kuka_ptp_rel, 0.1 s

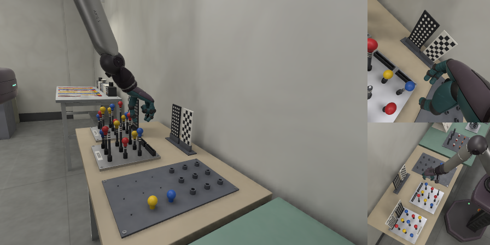R joints -23 42 -4 116 -6 -16 9, 512 168 1005, 0 0 -100, 95 31 0, 38, tips 14 20 124, 24 73 125, 6 73 125, -10 40 66, -22 39 59. Torso joints 864. Base. Camera 369 -553 1208, 40 87 -27, 91 -40 8

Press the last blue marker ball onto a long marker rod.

PTP_REL {A1 2.59, A2 1.08, A3 -0.41, A4 0.17, A5 -1.16, A6 -1.36, A7 0.84}
GRIP(37.7)
